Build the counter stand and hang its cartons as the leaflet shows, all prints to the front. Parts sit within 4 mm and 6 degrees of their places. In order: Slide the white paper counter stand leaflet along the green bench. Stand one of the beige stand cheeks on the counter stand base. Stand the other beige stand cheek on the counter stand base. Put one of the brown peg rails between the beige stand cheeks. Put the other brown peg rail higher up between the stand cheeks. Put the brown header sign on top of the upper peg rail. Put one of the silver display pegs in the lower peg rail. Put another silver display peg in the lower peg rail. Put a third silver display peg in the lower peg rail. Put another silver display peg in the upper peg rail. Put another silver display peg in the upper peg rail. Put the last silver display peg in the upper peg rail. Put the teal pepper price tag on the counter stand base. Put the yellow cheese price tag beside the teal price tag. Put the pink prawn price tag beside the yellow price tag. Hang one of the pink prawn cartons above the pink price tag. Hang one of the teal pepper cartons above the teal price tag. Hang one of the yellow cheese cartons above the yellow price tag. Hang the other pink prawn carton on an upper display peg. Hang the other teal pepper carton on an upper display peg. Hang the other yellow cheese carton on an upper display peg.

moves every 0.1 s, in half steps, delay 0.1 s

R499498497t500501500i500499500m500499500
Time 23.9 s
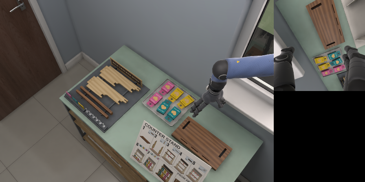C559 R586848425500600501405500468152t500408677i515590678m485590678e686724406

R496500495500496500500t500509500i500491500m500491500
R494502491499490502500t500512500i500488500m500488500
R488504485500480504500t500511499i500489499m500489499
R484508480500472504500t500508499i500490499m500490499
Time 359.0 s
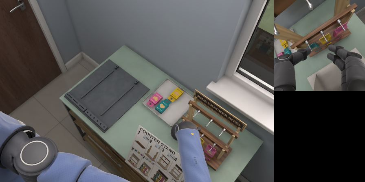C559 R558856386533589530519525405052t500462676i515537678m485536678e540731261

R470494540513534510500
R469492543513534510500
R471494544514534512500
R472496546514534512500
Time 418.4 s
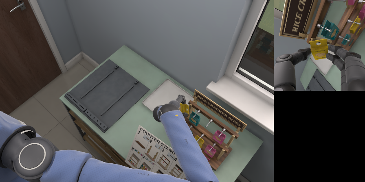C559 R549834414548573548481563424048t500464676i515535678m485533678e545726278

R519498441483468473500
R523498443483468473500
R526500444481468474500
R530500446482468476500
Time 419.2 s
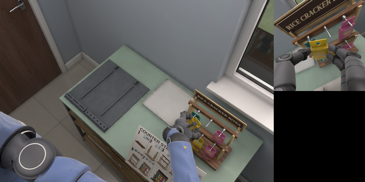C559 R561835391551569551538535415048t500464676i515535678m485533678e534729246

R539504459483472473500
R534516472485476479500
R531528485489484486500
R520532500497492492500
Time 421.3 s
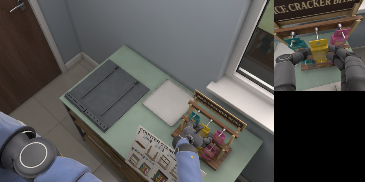C559 R573843385554568550558513420048t500464676i515535678m485533678e532730244

R504498505
R502498506
R503498508
R503496508
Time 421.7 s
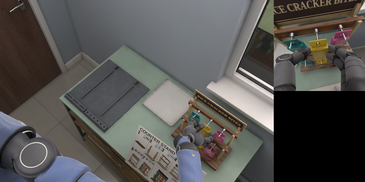C559 R574844387554568550558512420048t500464676i515535678m485533678e533730246

R505496506
R502500503
R500502500t500508499i500491498m500493498
R496500498
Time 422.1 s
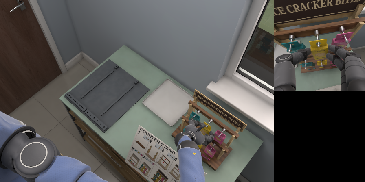C559 R576844388554568550558512420048t500464676i515535678m485533678e534730247

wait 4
Rt500506499i500494499m500495499
Rt500502500i500498500m500498500
Rt500499500i500501500m500501500
Rt500498500i500502500m500502500
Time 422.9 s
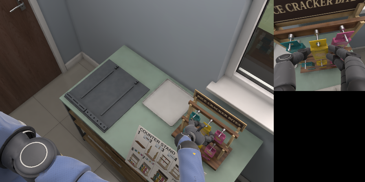C559 R576845388554568550558512420049t500463677i515535678m485533678e534730247

Rt500497500i500503500m500504500
Rt500497500i500503500m500504500
Rm500504500
Rm500503500
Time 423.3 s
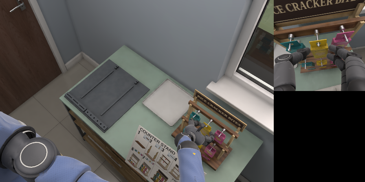C559 R576845388554568550558512420055t500460677i515538679m485536678e534730247

hold
R490490493
R484482485
R481480481
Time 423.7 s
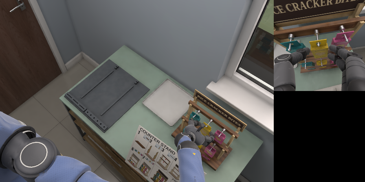C559 R575844388554568550558512420058t500459677i515540679m485539678e534730247

R481482484
R486488491
R495494496
hold
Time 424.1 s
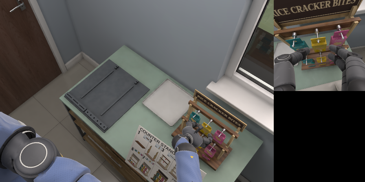C559 R572841385554568550558512420058t500459677i515540679m485539678e531729242

hold
hold
hold
R496494498
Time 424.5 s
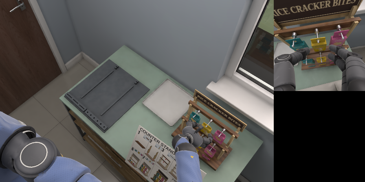C559 R572841385554568550558512420058t500459677i515540679m485539678e531729242

R496494498
hold
hold
R497496500
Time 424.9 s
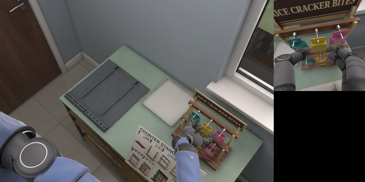C559 R572841384554568550558512420058t500459677i515540679m485539678e531729242

hold
hold
hold
R497496500501502502500t500503500i500497500m500498501
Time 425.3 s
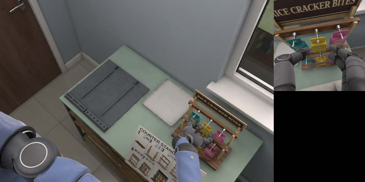C559 R572841384554568550558512420058t500459677i515540679m485539678e531729242

R498494501t500511500i500488500m500490501
R500494503504502502500t500513499i500487499m500488500
R500494503504504502500t500513500i500487500m500487500
R498494501502504503500t500512500i500487500m500487500
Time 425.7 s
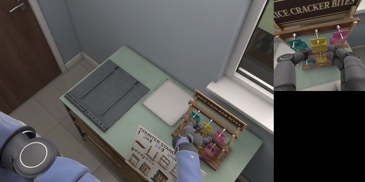C559 R572841385554568550557514419041t500468677i515530678m485531679e531729242

R500494503502502503500t500503499i500497499m500497499
R500494503502502503500t500511496i500491497m500491497
R498494501504504502500t500502499i500498499m500498499
R500494503504504502500t500509498i500492498m500492498
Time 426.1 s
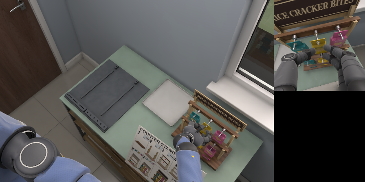C559 R573840385553568550555517418020t500478675i515520677m485521677e531729242

R501494502502502503500t500514495i500488496m500488496
R500494503502502503500t500519492i500485494m500485494
R498494501502504503500t500495503i500504502m500504502
R498494501504504502500t500487507i500510505m500509505
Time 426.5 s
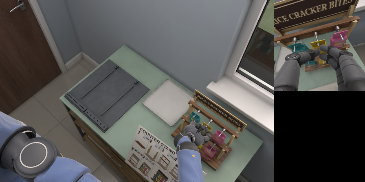C559 R573840386553568551553520418000t500494670i515508673m485508673e531729242

R500494503504502502500t500488506
R498494501502502503500
R500494503502502503500
R502496506
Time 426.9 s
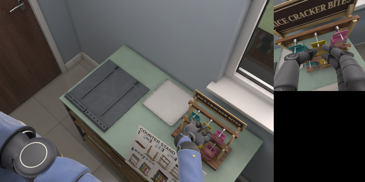C559 R574839386552568551550523417012t500482677i515517678m485517678e531729242

R504496509
R506496508
R506496508
R506496508
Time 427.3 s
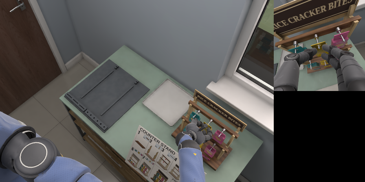C559 R575839388552568551550524417013t500482677i515517678m485517678e532729244

R503496508
hold
R493494498
R487490490
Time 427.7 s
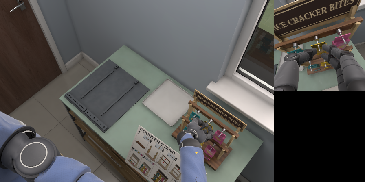C559 R577839389552568551550524417013t500482677i515517678m485517678e533729245

R484488485
R486492488
hold
hold
